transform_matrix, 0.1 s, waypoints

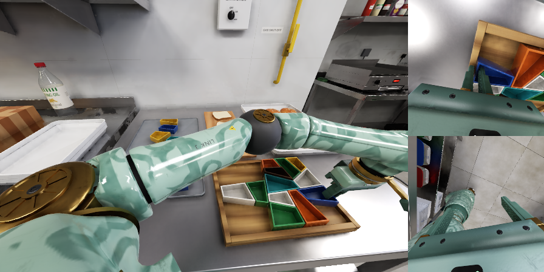R 348 -329 1087, 0 0 -100, -1 -100 0, 110. L 624 25 916, 8 17 -98, -83 55 3, 11. Base. Head 50 34. Camera 160 68 1304, 53 64 -56, 77 -64 0
right matrix: 1.000 -0.007 0.001 0.348 -0.007 -1.000 -0.001 -0.329 0.001 0.001 -1.000 1.087; gripper: 0.110
left matrix: -0.547 -0.833 0.082 0.624 -0.815 0.552 0.174 0.025 -0.191 0.028 -0.981 0.916; gripper: 0.011
base: 0.000 0.000 0.000
head: 0.878 0.592

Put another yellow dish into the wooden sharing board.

right matrix: 1.000 0.000 0.000 0.348 0.000 -1.000 0.000 -0.328 0.000 0.000 -1.000 1.088
left matrix: -0.548 -0.832 0.089 0.625 -0.814 0.555 0.170 0.040 -0.191 0.020 -0.981 0.943
base: 0.000 0.001 -0.001
head: 0.868 0.599
